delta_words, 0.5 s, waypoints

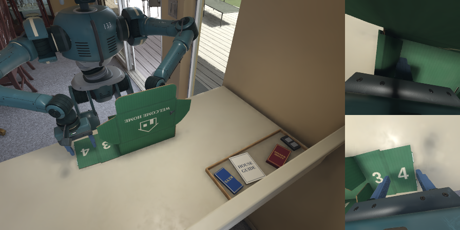R -323 614 493, 7 100 3, -89 7 -45, 70. L -34 630 621, 10 99 -11, -89 3 -46, 0. Base. Camera 646, 2 66 75, 100 -3 0

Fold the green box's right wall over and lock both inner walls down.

R right 6 down 19 away 1 tipaway 0 L right 7 down 20 away 5 tipaway 1 tipright 1 open 1 B500500500
